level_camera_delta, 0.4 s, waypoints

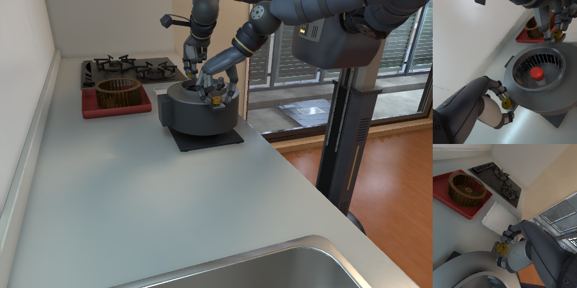R -72 295 1030, 0 100 0, -29 0 96, 33, tips 15 23 124, 24 71 125, 6 71 125, -10 41 66, -22 39 59. L 9 294 807, 1 100 0, 100 -1 -6, 33, tips 15 -22 124, 24 -70 125, 6 -70 126, -10 -40 66, -21 -39 59. Base. Camera 454, 1 47 88, 100 -2 0

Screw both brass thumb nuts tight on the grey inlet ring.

R499500500500417501499t500500500i500500500m500500500r500500499l500500500 L498500500499416500501t500500500m500500500r500500500l500500500 B500500500
